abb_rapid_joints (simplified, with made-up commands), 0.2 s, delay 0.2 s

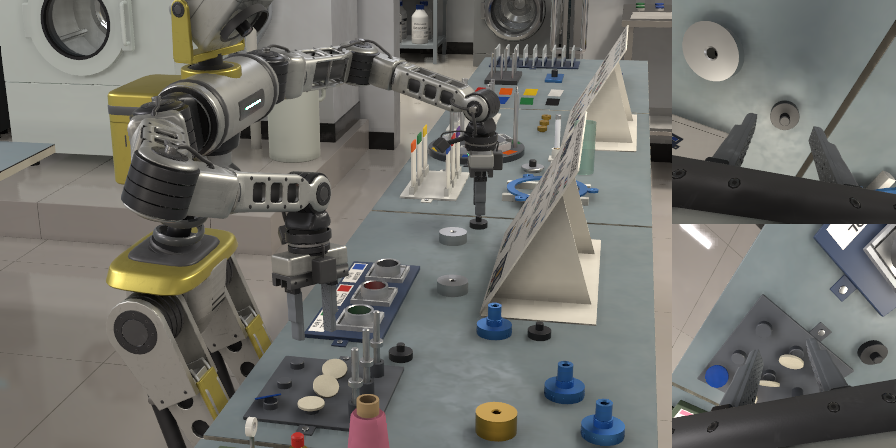R joints 98 69 -118 139 -110 80 -74, 296 -265 887, 7 -12 -99, 57 82 -6, 50. L joints 81 72 -95 87 -92 76 -152, 435 443 871, 0 0 -100, -21 98 0, 60. Torso joints 414. Base. Camera 768 -1701 1567, -27 91 -32, 96 28 -2
T_ROB_R: MoveAbsJ [97.7,69.2,-117.6,138.6,-109.8,79.8,-73.6], v10, fine, tool0;
T_ROB_R: g_MoveTo 49.8;
T_ROB_L: MoveAbsJ [80.9,71.9,-94.8,87.0,-92.1,76.3,-152.3], v10, fine, tool0;
T_ROB_L: g_MoveTo 60.1;
Set_torso [413.8];
Set_base [0.0,0.0,0.0];

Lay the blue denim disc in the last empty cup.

T_ROB_R: MoveAbsJ [97.3,91.4,-118.7,140.3,-118.2,82.6,-86.2], v500, fine, tool0;
T_ROB_L: MoveAbsJ [80.8,71.8,-94.8,87.0,-92.1,76.3,-152.3], v10, fine, tool0;
